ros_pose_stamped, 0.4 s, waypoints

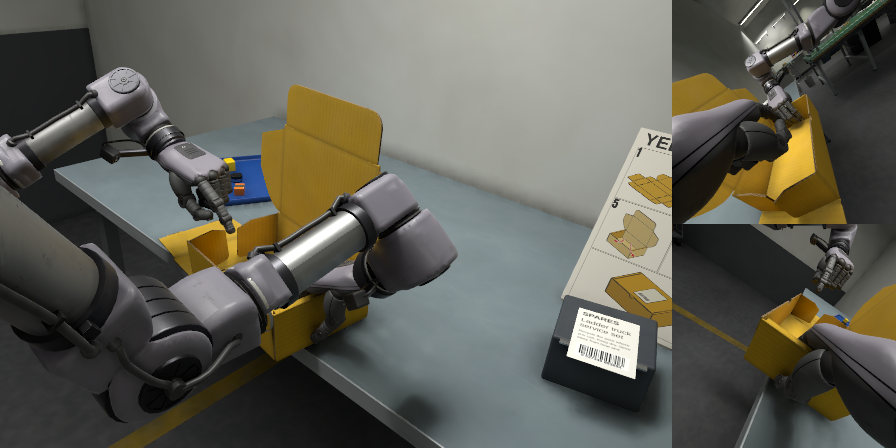R 478 -57 824, -12 12 -99, -7 99 13, 4, tips 16 44 122, 22 64 125, 5 62 125, -12 61 121, -31 61 110. L 454 177 904, 8 -34 -94, -19 92 -35, 0, tips 33 -78 95, 26 -110 121, 5 -41 64, -11 -37 58, -27 -36 55. Base. Camera 85 -513 1317, 60 65 -47, 74 -67 4
right_pose: {position: {x: 0.4782, y: -0.0571, z: 0.8241}, orientation: {x: 0.037, y: -0.996, z: -0.061, w: 0.057}}
right_gripper: {position: 0.0041}
right_thumb: {thumb_x: 0.0163, thumb_y: 0.0438, thumb_z: 0.1221}
right_index: {index_x: 0.0220, index_y: 0.0636, index_z: 0.1246}
right_middle: {middle_x: 0.0050, middle_y: 0.0622, middle_z: 0.1246}
right_ring: {ring_x: -0.0120, ring_y: 0.0607, ring_z: 0.1211}
right_little: {little_x: -0.0310, little_y: 0.0612, little_z: 0.1096}
left_pose: {position: {x: 0.4541, y: 0.1772, z: 0.9039}, orientation: {x: -0.104, y: 0.979, z: -0.177, w: 0.024}}
left_gripper: {position: 0.0000}
left_thumb: {thumb_x: 0.0326, thumb_y: -0.0776, thumb_z: 0.0948}
left_index: {index_x: 0.0264, index_y: -0.1099, index_z: 0.1214}
left_middle: {middle_x: 0.0050, middle_y: -0.0405, middle_z: 0.0639}
left_ring: {ring_x: -0.0112, ring_y: -0.0371, ring_z: 0.0584}
left_little: {little_x: -0.0268, little_y: -0.0360, little_z: 0.0547}
base: {forward: 0.0000, left: 0.0000, turn_left: 0.000}

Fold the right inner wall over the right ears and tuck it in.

right_pose: {position: {x: 0.4778, y: -0.0586, z: 0.8235}, orientation: {x: 0.062, y: -0.996, z: -0.058, w: 0.040}}
right_gripper: {position: 0.0000}
right_thumb: {thumb_x: 0.0170, thumb_y: 0.0591, thumb_z: 0.1154}
right_index: {index_x: 0.0209, index_y: 0.0541, index_z: 0.1215}
right_middle: {middle_x: 0.0050, middle_y: 0.0576, middle_z: 0.1227}
right_ring: {ring_x: -0.0121, ring_y: 0.0594, ring_z: 0.1206}
right_little: {little_x: -0.0314, little_y: 0.0610, little_z: 0.1096}
left_pose: {position: {x: 0.3877, y: 0.2221, z: 0.8972}, orientation: {x: -0.223, y: 0.923, z: -0.303, w: 0.077}}
left_thumb: {thumb_x: 0.0322, thumb_y: -0.0779, thumb_z: 0.0946}
left_index: {index_x: 0.0263, index_y: -0.1093, index_z: 0.1215}
left_middle: {middle_x: 0.0050, middle_y: -0.0404, middle_z: 0.0645}
left_ring: {ring_x: -0.0111, ring_y: -0.0371, ring_z: 0.0584}
left_little: {little_x: -0.0267, little_y: -0.0360, little_z: 0.0546}
